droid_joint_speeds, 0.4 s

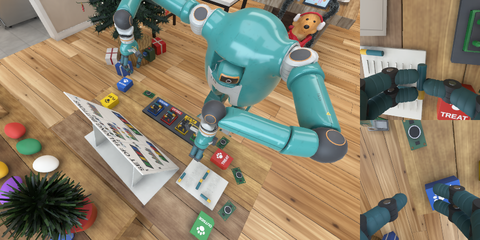R joints 76 104 -56 120 103 -83 39, 390 -381 132, 0 1 -100, 100 -1 0, 32, tips 0 -25 145, 12 24 147, -12 25 147. L joints 92 60 -67 112 -99 90 -101, 483 160 78, 13 4 -99, -98 -13 -13, 4, tips 0 12 130, 12 -9 131, -12 -9 131. Torso joints 436. Base. Camera 757 289 711, -43 -39 -82, -70 71 4

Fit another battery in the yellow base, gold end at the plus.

[0.00, 0.00, 0.00, 0.00, 0.00, 0.00, 0.00, 0.74, 0.000, 0.000, 0.000, 0.000, 0.000, 0.000, 0.000, 0.000, 0.000, 0.21, -0.68, -0.10, 0.16, -0.08, 0.28, 0.84, 1.00, 0.000, 0.000, 0.000, 0.000, 0.000, 0.000, 0.000, 0.000, 0.000, 0.000, 0.000, 0.000, 0.000]
